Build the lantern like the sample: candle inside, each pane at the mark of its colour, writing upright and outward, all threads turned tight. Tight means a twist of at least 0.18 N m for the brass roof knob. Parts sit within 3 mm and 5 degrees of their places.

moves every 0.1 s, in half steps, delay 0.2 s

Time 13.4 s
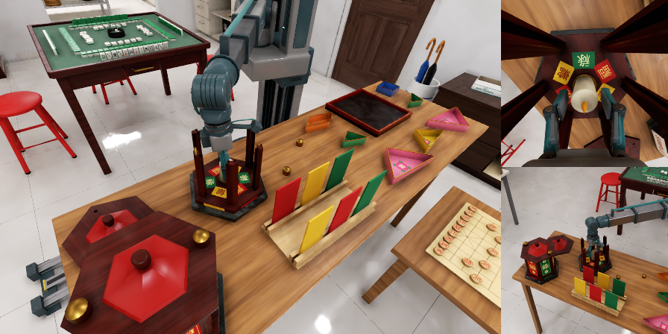C544 R486619372510599502523500403055e483563395

R507398500500496503500
R522378496500488503500
R546368491498482504500
R577382482499476506500
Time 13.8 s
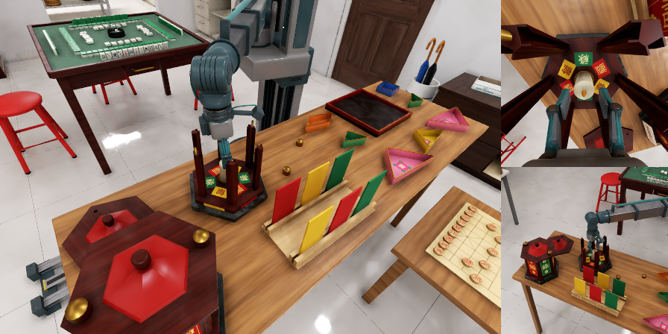C544 R487607372509600502524500403043e484554395

R607406476498472507500
R631440471498472507500
R646468467498472507500
R652488465496474505500
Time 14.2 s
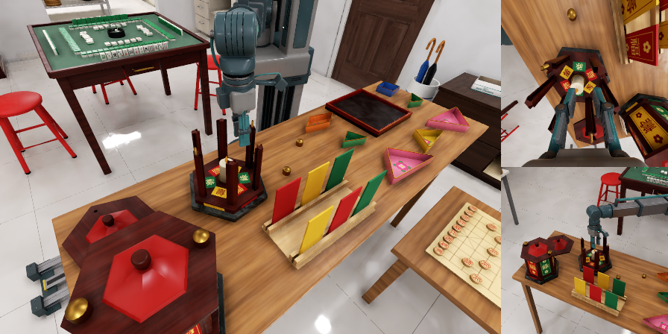C544 R499588369506600502537500407029e494537393

R655498466498476504500
R656500467498478504500
R649506468498480504500
R622526473497482502500
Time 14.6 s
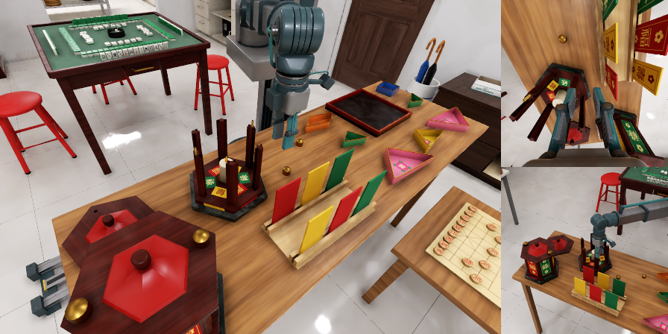C544 R524586363502600501550500414029e518533387

R590546480497486502500
R552556489
R525552496
R507534500
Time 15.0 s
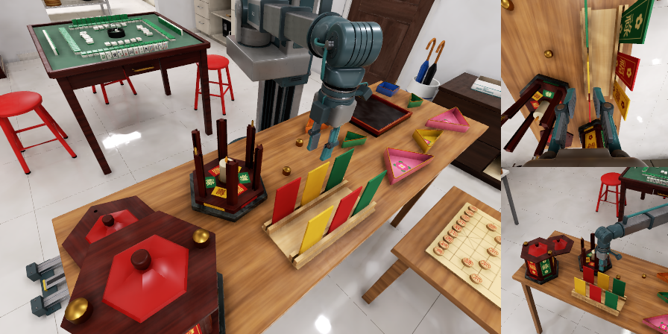C544 R543590358500600500558500419029e538536383

R500518500
hold
R500502500
hold
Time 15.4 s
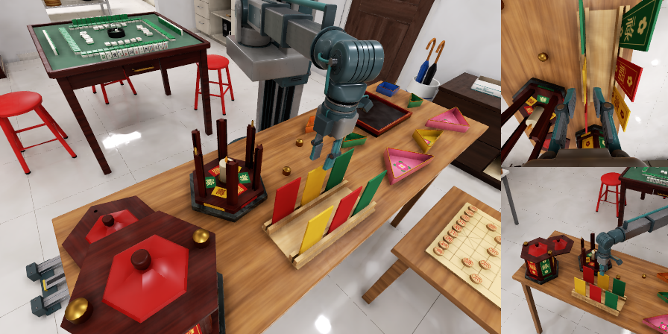C544 R545596358500600500559500419029e541542383

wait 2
R500514500498500497500
R500528500496500495500
R500548500
R502556499496500498500
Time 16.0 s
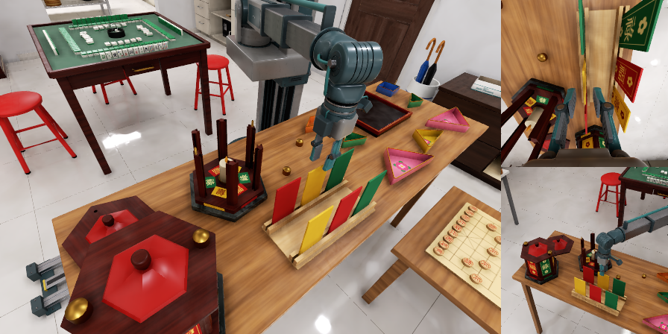C544 R545597358500600499559499419029e540542383

R500556500
R500548500
R500530500
hold
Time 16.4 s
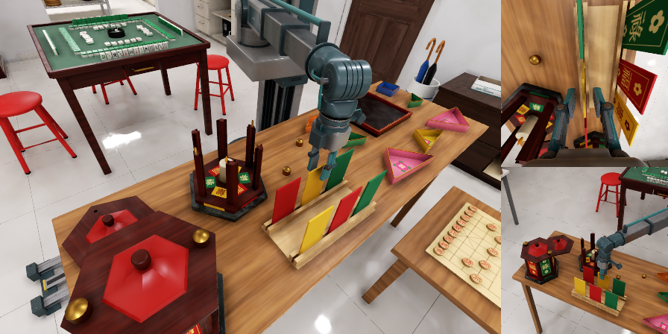C544 R546606358502600497559497419029e540550384

hold
R501502502500500500470
hold
R500500500
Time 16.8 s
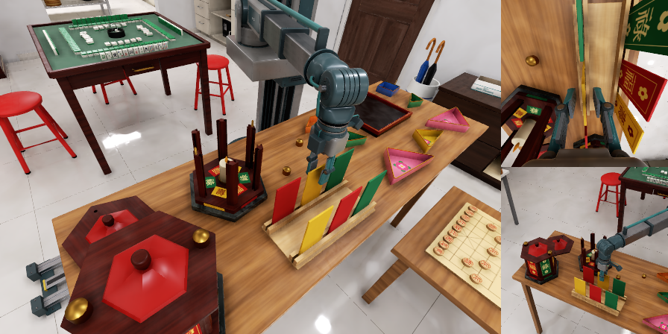C544 R546608358502600497559497419029e540553384

hold
hold
hold
hold
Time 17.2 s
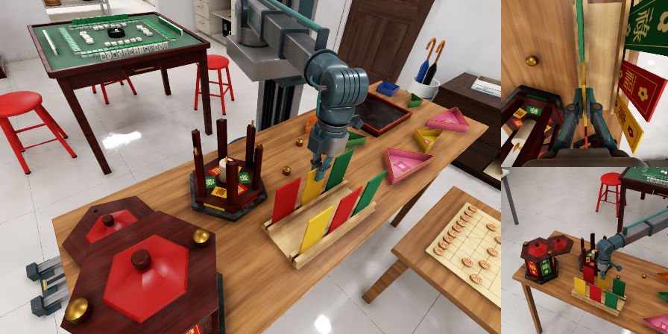C544 R546609358502600497559497419003e540553384

hold
R500482500
R500462500
R498428501500504500500
R497400502500510500500
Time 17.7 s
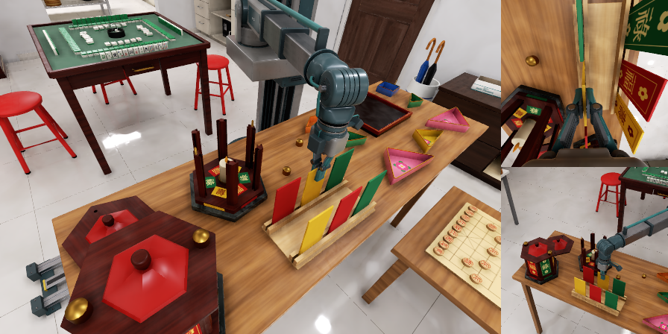C544 R546608358502600497559497419003e540553384

R490372507501520502500
R481358512503530500500
R464354522503542500500
R447358533503550500500
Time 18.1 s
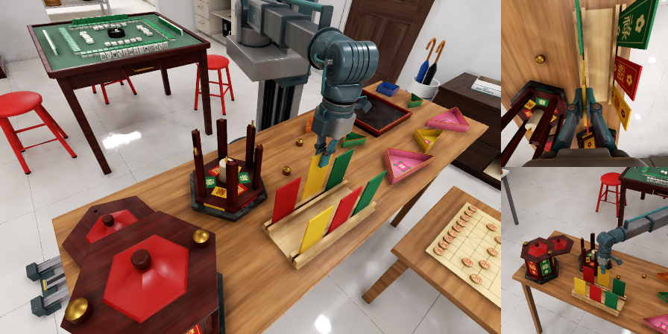C544 R545594358502600497555497417003e539540384

R425374544501556502500
R407392556501558502500
R390416566503556500500
R380434573503554500500
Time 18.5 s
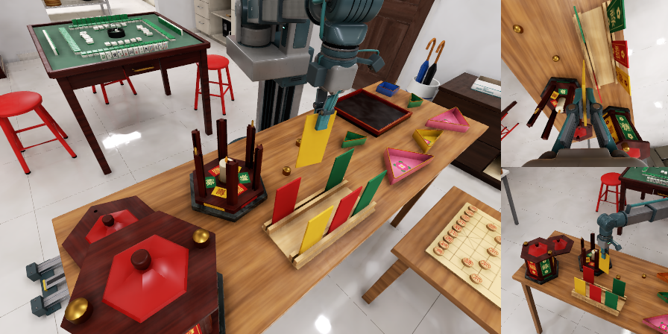C544 R538570363501600498532498405003e533519388

R372452577503550500500
R371462578503546500500
R369468579503542500500
R372474577500538500500
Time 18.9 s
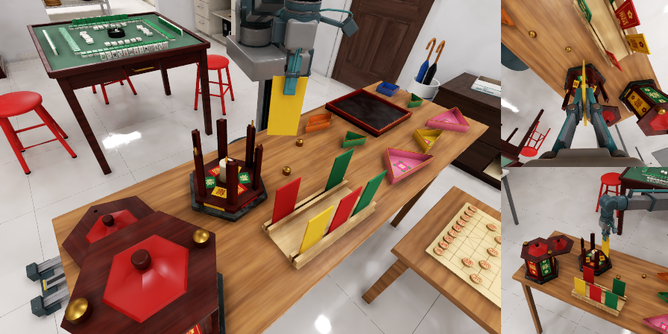C544 R519558374500600499501499400003e517509399

R393500564501532502500
R421528548501526502500
R455546527
R480546513500508500500
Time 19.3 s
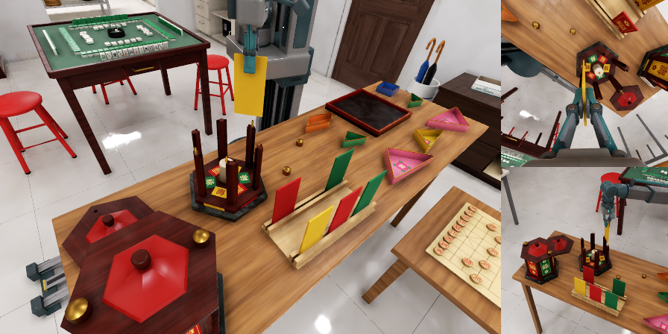C544 R498554387500600499478499402003e499506411

R494532505
hold
R500506500
hold
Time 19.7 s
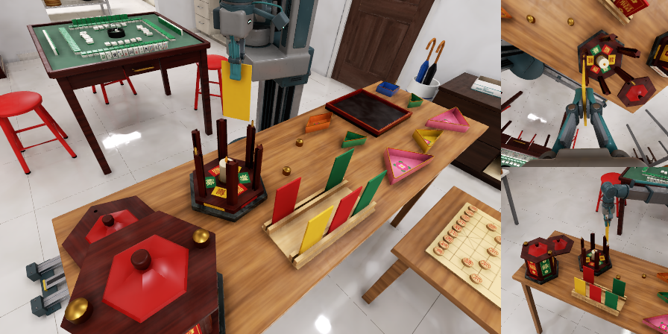C544 R492561391500600500471500404003e494512414

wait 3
R500502500
R502506499
R502510499
R502514499
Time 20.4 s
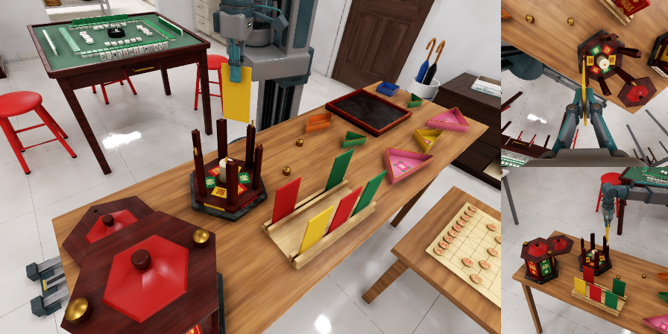C544 R492562391500600500471500404003e494513414

R502514499
R500514500
R500510500
hold
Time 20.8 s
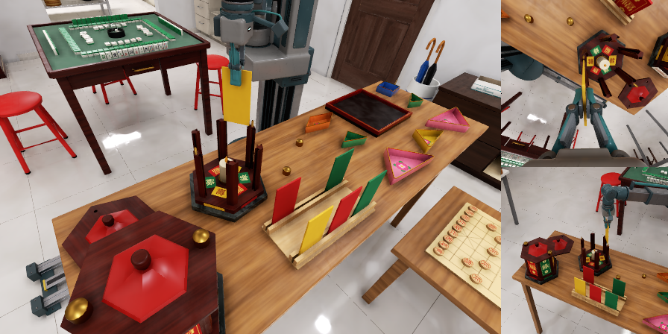C544 R492564391500600500471500404003e494514414

hold
hold
R501516502
R501534502
R501564502
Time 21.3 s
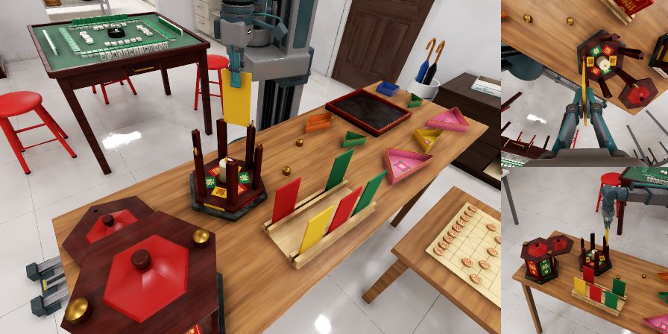C544 R492565391500600500471500404003e494516414

R502584499
R502602499
R502610499
R500610500
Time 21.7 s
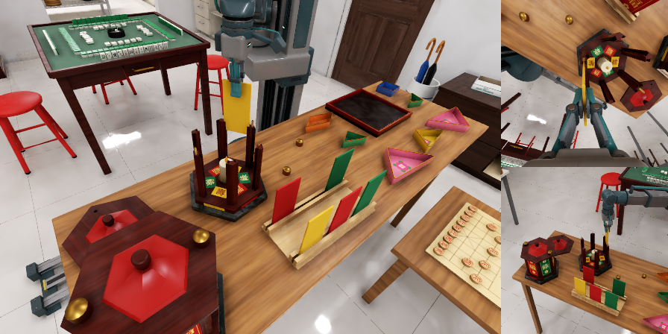C544 R492573391500600500471500404003e494523415

R500604500
R500584500
R501562502
R501542502
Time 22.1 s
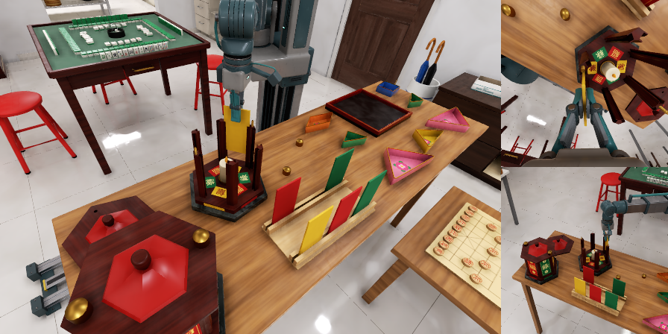C544 R493591390500600500471500404003e494539415

R500528500
R500516500
hold
hold
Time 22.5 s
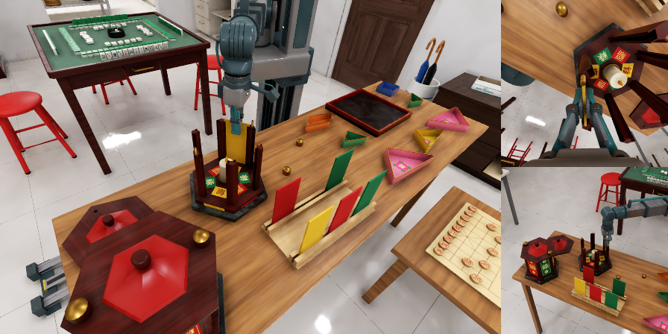C544 R493600391500600500471500404003e494546416

hold
R500500500500500500512
hold
hold
hold
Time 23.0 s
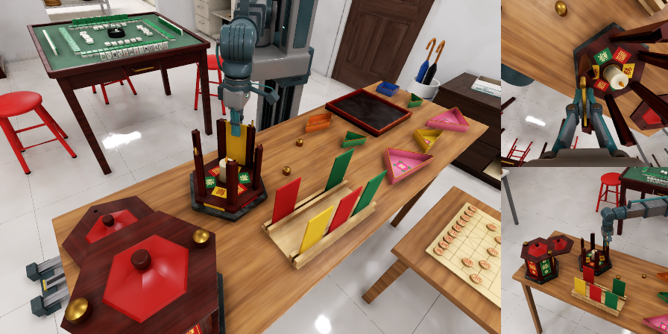C544 R493601391500600500471500404003e494547416

hold
hold
hold
hold
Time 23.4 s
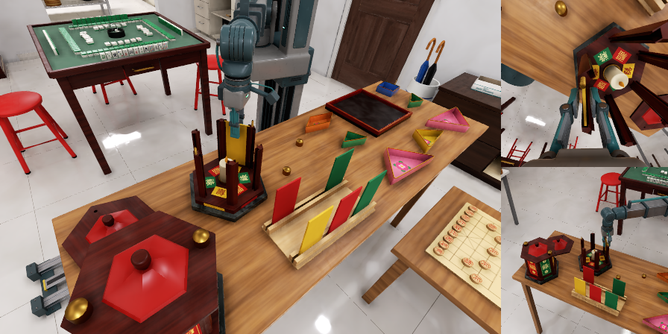C544 R493601391500600500471500404018e494547416

R500482500
R502458499500500500512
R506422498500494500500
R519398496500486500500
R558400487500470500500
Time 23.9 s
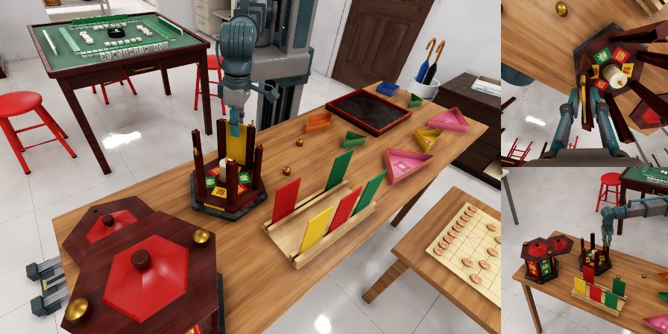C544 R493599391500600500471500404018e494545416

R599424478500458500500
R634460469501448502500
R653490464501444502500
R662506462502442499500
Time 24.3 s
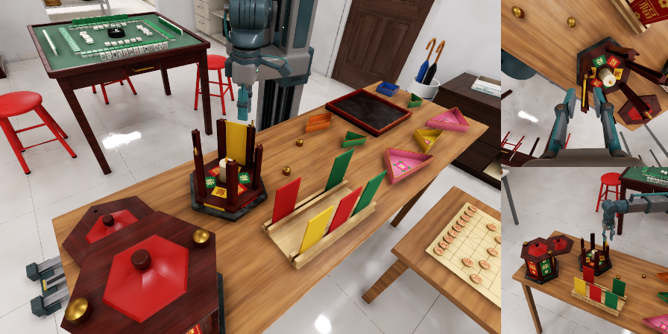C544 R500583389500600499484499401030e501532413

R664514461502442499500
R664514461499442498500
R662514462499444498500
R662514462499448498500
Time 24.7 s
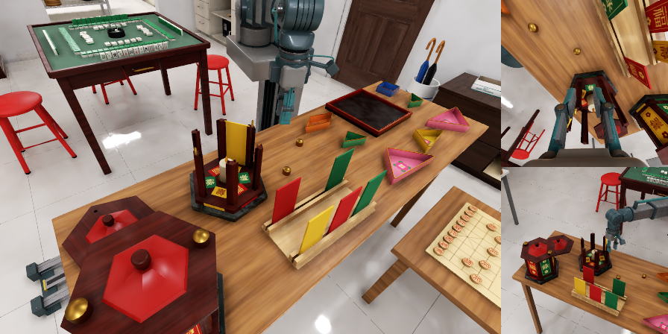C544 R526582382500600500517500401030e523531407

R658518463500452500500
R633534470500458500500
R600552477500466500500
R558560487500478497500
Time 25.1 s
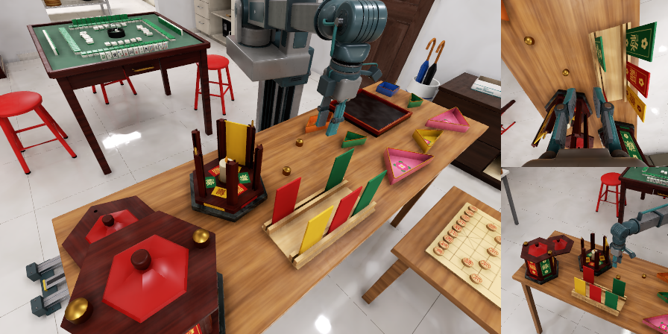C544 R552585376500600500546500411030e546532400

R528556494
R509538498
hold
hold
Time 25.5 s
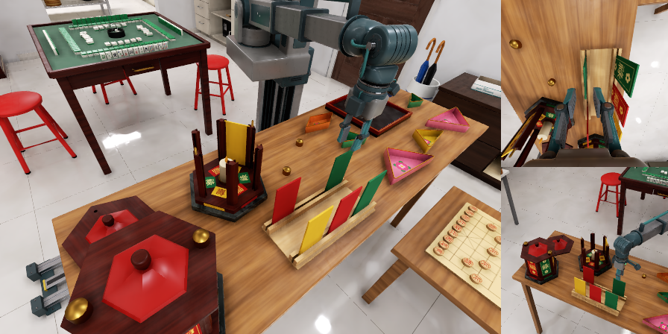C544 R565594373500600500559500419030e558540396

hold
hold
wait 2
R500514500497500500500
R501530502495500496500
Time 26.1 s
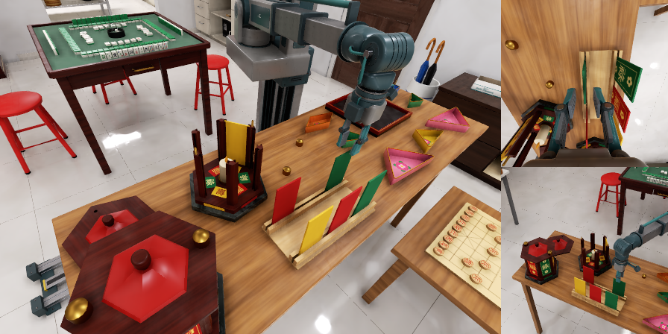C544 R566596373500600500559500419030e558542396

R501548502
R500556500
R500556500
R500548500
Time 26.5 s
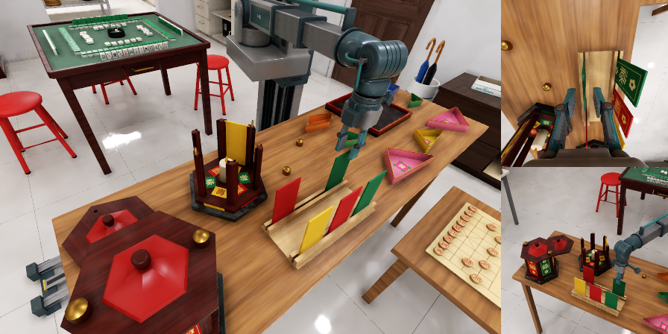C544 R566601373502600498559497419030e557545398

R500530500
hold
hold
R500502500500500500470
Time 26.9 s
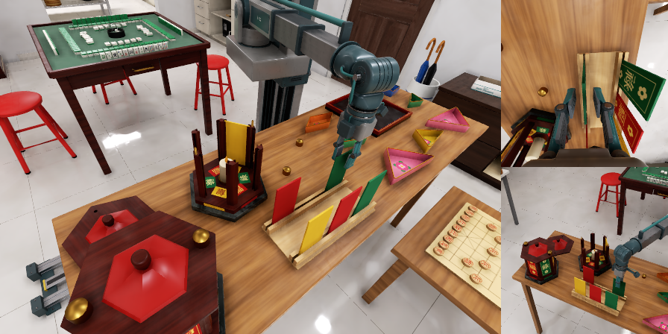C544 R566608373502600498559497419030e557553398

hold
hold
hold
hold
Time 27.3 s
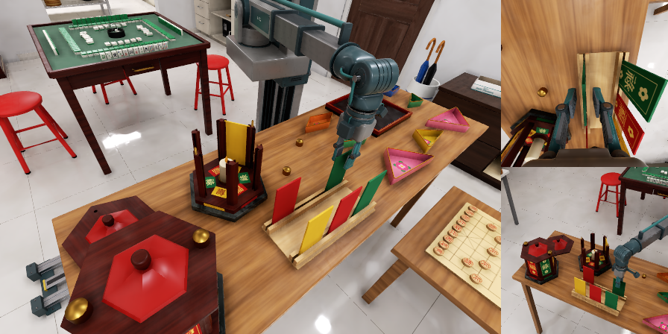C544 R566609373502600498559497419024e557553398

hold
hold
hold
hold
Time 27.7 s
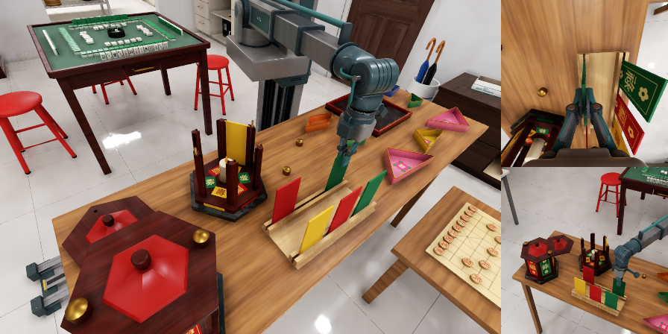C544 R566609373502600498559497419003e557553398

hold
R500482500
R498460501500502500500
R496428501500514500500
R486402501500528500500
R464386502501554502500
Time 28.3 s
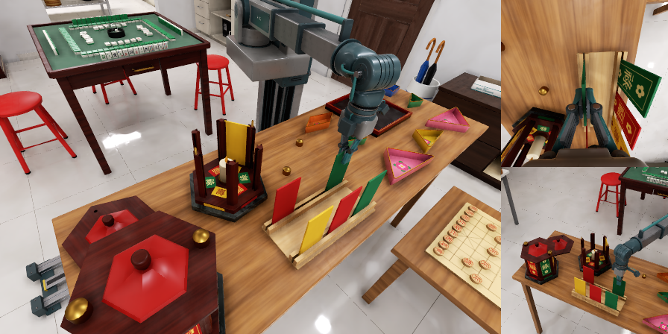C544 R566605373502600498559497419003e557551398

R437382503501574502500
R412394504501590502500
R398410504500596500500
R392424507502598499500
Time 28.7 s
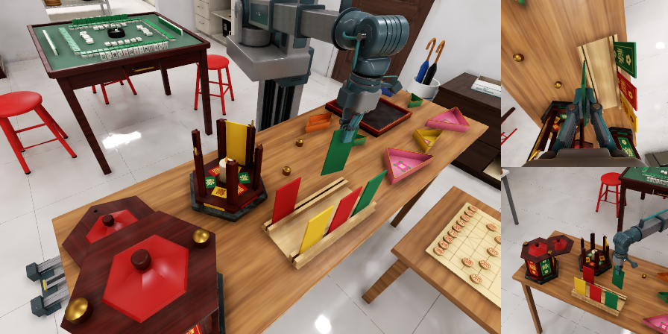C544 R559587373501600498531497405003e553536398

R391430505503600500500
R391432505503600500500
R392434504503600500500
R391432505502598499500
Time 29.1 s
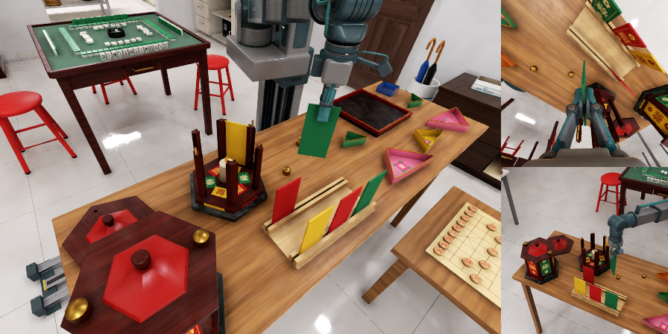C544 R542574374500600498476498403003e539524399

R388432505502598499500
R384428505502596499500
R382432507503594500500
R398460504501584502500
